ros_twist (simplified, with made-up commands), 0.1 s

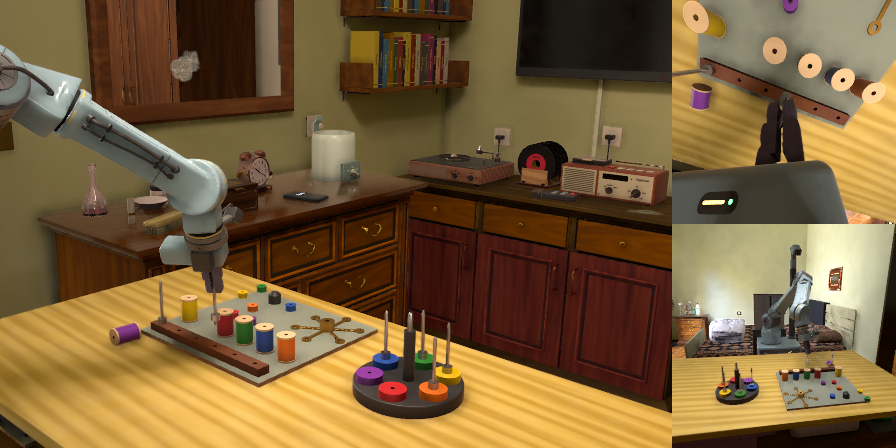R 628 130 124, 29 18 -94, 56 -83 2, 3. Base. Camera -86 -806 527, 71 66 -25, 68 -73 1

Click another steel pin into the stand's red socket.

twist: {linear: {x: 0.039, y: -0.236, z: 0.005}, angular: {x: 0.00, y: 0.00, z: 0.00}}
gripper: {position: 0.000}
cmd_vel: {linear: {x: 0.000, y: 0.000}, angular: {z: 0.00}}
